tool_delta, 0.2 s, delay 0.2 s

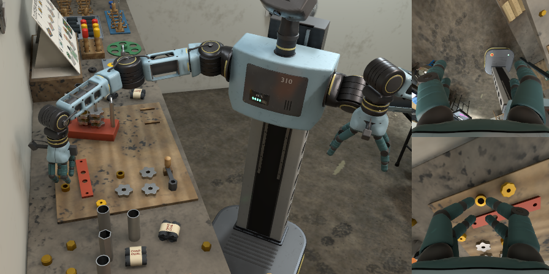R -390 980 1095, 0 100 0, 5 0 100, 18, tips 19 -17 131, 19 17 131, -19 17 131, -19 -16 131. L 423 687 896, 0 100 0, -92 0 40, 112, tips 19 66 131, 19 -66 131, -19 -66 131, -19 66 131. Base. Camera 1051, 4 59 81, 100 -6 0

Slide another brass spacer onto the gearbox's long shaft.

R504502535500500500499t500502500i500498500m500498500r500502500 L500500500 B500500500
